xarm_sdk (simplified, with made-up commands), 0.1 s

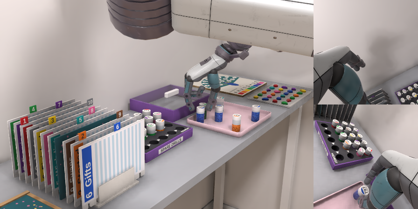R 784 -274 863, 0 0 -100, 82 58 0, 18, tips 21 31 153, 22 85 155, 8 54 93. L 832 65 1325, 0 0 -100, -100 0 0, 119, tips 22 14 152, 30 -130 154, 6 -130 154. Camera 145 890 1325, 54 -78 -33, -82 -57 0
right.set_servo_cartesian([784.0, -274.1, 862.5, -179.8, 0.1, 125.1])
right.set_gripper_position(131)
right.move_thumb(21.2, 31.1, 153.0)
right.move_index(22.5, 85.4, 154.6)
right.move_middle(8.4, 54.3, 92.8)
left.set_servo_cartesian([831.6, 65.4, 1325.0, 180.0, 0.0, -90.0])
left.set_gripper_position(850)
left.move_thumb(21.5, 13.5, 151.9)
left.move_index(29.9, -129.6, 153.6)
left.move_middle(5.8, -130.2, 154.5)

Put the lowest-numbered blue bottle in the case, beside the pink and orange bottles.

right.set_servo_cartesian([783.7, -274.3, 856.6, -179.9, 0.2, 125.1])
right.set_gripper_position(99)
right.move_thumb(21.2, 34.2, 153.0)
right.move_index(22.4, 82.2, 154.6)
right.move_middle(8.3, 54.4, 93.0)
left.set_servo_cartesian([831.3, 65.9, 1325.2, 180.0, 0.0, -90.0])
